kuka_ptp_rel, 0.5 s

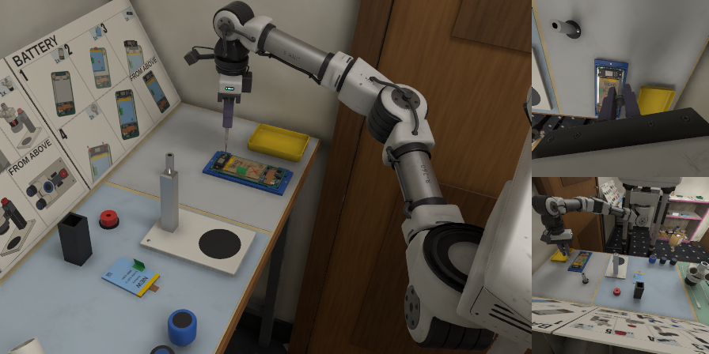R joints 60 107 -86 64 -76 101 -26, 795 -281 974, 0 0 -100, 52 -85 0, 14. Torso joints 530. Base. Camera 281 561 1577, 34 -72 -61, -86 -50 10

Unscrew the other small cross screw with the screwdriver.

PTP_REL {A1 -0.09, A2 2.42, A3 -3.99, A4 -0.16, A5 3.71, A6 -2.22, A7 60.17}
GRIP(0.0)
